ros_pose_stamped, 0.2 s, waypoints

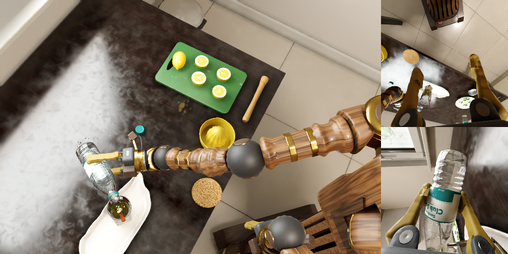R 713 -417 122, 97 -17 -15, -9 29 -95, 57. L 360 -61 264, 0 0 -100, 0 100 0, 100. Camera 643 -19 1222, -20 -37 -91, -96 27 10
right_pose: {position: {x: 0.7127, y: -0.4169, z: 0.1221}, orientation: {x: -0.403, y: 0.641, z: -0.438, w: 0.485}}
right_gripper: {position: 0.0567}
left_pose: {position: {x: 0.3596, y: -0.0615, z: 0.2643}, orientation: {x: 0.000, y: -1.000, z: -0.001, w: 0.002}}
left_gripper: {position: 0.1000}

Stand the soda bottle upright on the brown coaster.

right_pose: {position: {x: 0.7120, y: -0.4131, z: 0.1142}, orientation: {x: -0.384, y: 0.671, z: -0.397, w: 0.495}}
right_gripper: {position: 0.0527}
left_pose: {position: {x: 0.3594, y: -0.0613, z: 0.2644}, orientation: {x: 0.000, y: -1.000, z: 0.000, w: 0.001}}
